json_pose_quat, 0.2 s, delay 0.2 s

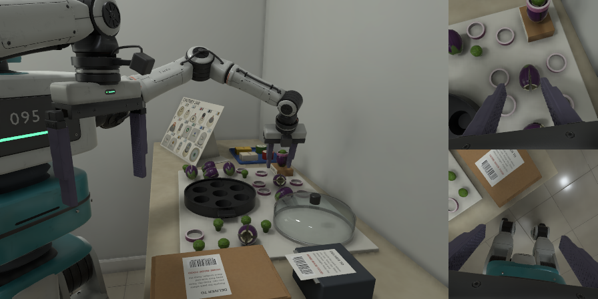R 302 41 257, 0 0 -100, 0 -100 0, 128. L 358 699 115, -23 41 -88, 84 54 3, 60. Base. Camera 707 -259 455, -49 82 -28, 85 52 2
{"right": {"position": [0.302, 0.041, 0.257], "rotation": [0.000, -1.000, 0.000, 0.000], "gripper": 0.128}, "left": {"position": [0.358, 0.699, 0.115], "rotation": [0.207, -0.464, -0.852, -0.128], "gripper": 0.060}, "base": [0.000, 0.000, 0.000]}

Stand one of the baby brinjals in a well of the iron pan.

{"left": {"position": [0.360, 0.725, 0.092], "rotation": [0.225, -0.494, -0.829, -0.134]}}
